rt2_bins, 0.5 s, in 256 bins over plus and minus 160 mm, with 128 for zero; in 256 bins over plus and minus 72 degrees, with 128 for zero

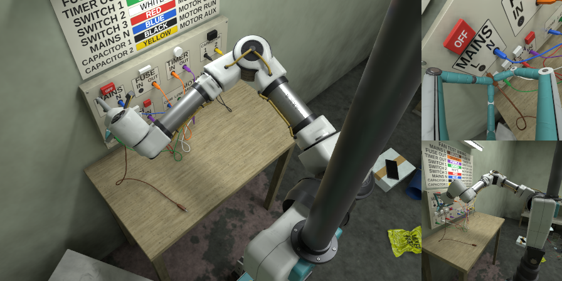R 717 72 240, 77 -13 -63, -64 -18 -75, 5, tips 0 -4 164, 11 5 168, -11 4 168. Base. Camera -17 295 1036, 44 -41 -80, -66 -75 1

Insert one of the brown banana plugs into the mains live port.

0 139 129 128 127 129 129 255 128 128 128 128 128 128 128 128 128 128 128 128
